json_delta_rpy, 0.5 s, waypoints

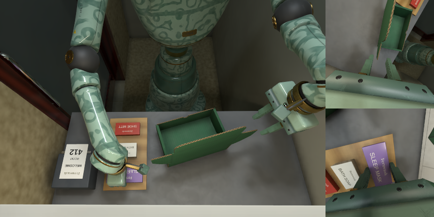R 573 -367 879, 8 -3 -100, 97 -24 8, 55. L 584 51 1090, -4 -27 -96, -100 -1 5, 35. Base. Camera 708 -246 1597, -43 9 -90, 26 96 -2

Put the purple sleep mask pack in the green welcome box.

{"right": {"position": {"x": -0.1, "y": 0.0, "z": 18.3}, "grip": 0.47}, "left": {"position": {"x": -0.1, "y": 0.0, "z": 0.0}}, "base": {"forward": -0.1, "left": 0.1, "turn_left": 0.0}}
